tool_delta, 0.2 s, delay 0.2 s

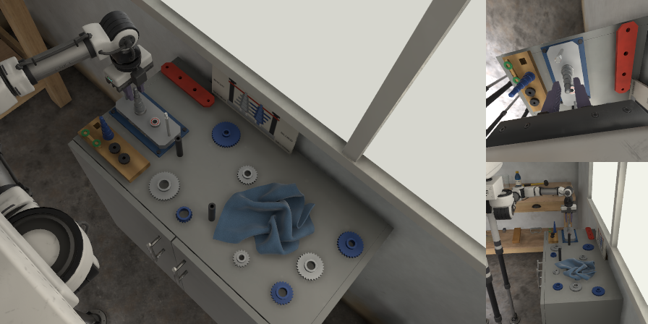R -210 961 662, 0 100 1, 67 0 75, 25. Base. Camera 1081, 7 90 44, 100 -7 0

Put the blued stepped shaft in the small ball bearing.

R500488455500500500500
